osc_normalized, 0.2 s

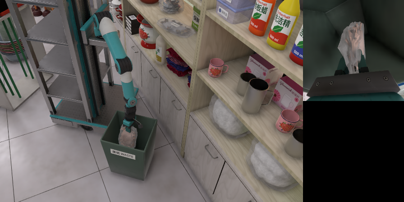R 478 -430 384, -5 -13 -99, -25 -96 14, 21. Camera 926 -1532 1821, -18 69 -70, 97 25 0

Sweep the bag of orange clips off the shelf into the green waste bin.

[0.002, -0.002, -0.114, 0.000, 0.000, 0.000, 0.68]
